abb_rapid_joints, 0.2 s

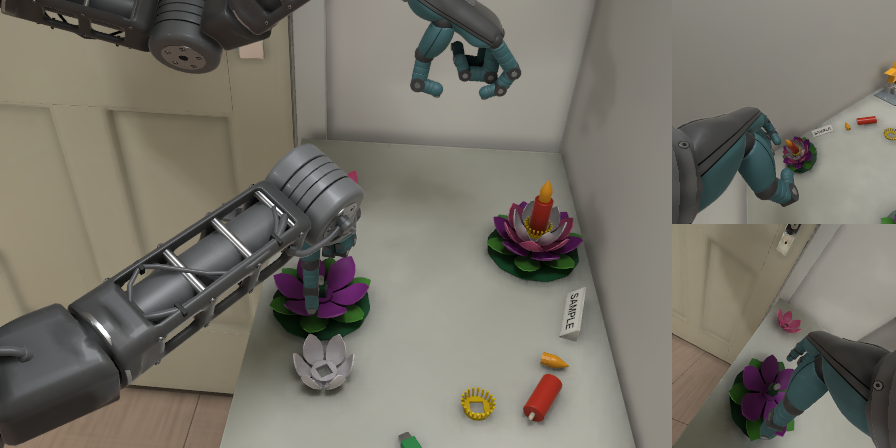R joints 70 22 -77 79 91 -61 -36, 553 36 62, 0 0 -100, 7 100 0, 68, tips 15 -10 124, 15 103 124, 6 44 74, -10 41 66. L joints 64 13 -30 76 26 -94 27, 703 146 245, 0 -6 -100, -100 -1 0, 25, tips 16 -19 107, 16 -75 107, 6 -43 74, -10 -40 66. Torso joints 286. Base. Camera 639 -572 647, -9 76 -64, 99 11 0
T_ROB_R: MoveAbsJ [69.8,21.5,-76.8,79.1,91.4,-60.7,-36.3], vmax, fine, tool0;
T_ROB_R: g_MoveTo 67.9;
T_ROB_R: Set_thumb [14.9,-9.7,123.8];
T_ROB_R: Set_index [14.8,102.9,124.3];
T_ROB_R: Set_middle [6.3,43.6,73.9];
T_ROB_R: Set_ring [-10.0,40.5,66.0];
T_ROB_L: MoveAbsJ [64.0,13.3,-30.0,76.4,26.1,-93.5,27.2], vmax, fine, tool0;
T_ROB_L: g_MoveTo 24.8;
T_ROB_L: Set_thumb [16.0,-19.3,106.7];
T_ROB_L: Set_index [16.4,-74.9,107.3];
T_ROB_L: Set_middle [6.1,-43.3,73.9];
T_ROB_L: Set_ring [-10.2,-40.0,65.5];
Set_torso [286.0];
Set_base [0.0,0.0,0.0];

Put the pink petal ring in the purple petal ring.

T_ROB_R: MoveAbsJ [72.3,17.7,-78.2,78.1,89.9,-59.7,-30.2], vmax, fine, tool0;
T_ROB_R: g_MoveTo 58.9;
T_ROB_R: Set_thumb [14.9,-4.3,124.8];
T_ROB_R: Set_index [14.8,96.6,125.8];
T_ROB_R: Set_middle [6.3,43.6,74.0];
T_ROB_R: Set_ring [-10.0,40.5,66.1];
T_ROB_L: MoveAbsJ [63.9,13.4,-30.0,76.5,26.1,-93.5,27.1], vmax, fine, tool0;
T_ROB_L: g_MoveTo 25.0;
T_ROB_L: Set_thumb [16.1,-19.9,107.2];
T_ROB_L: Set_index [16.4,-74.9,107.2];
T_ROB_L: Set_middle [6.1,-43.6,73.7];
T_ROB_L: Set_ring [-10.3,-40.4,65.0];
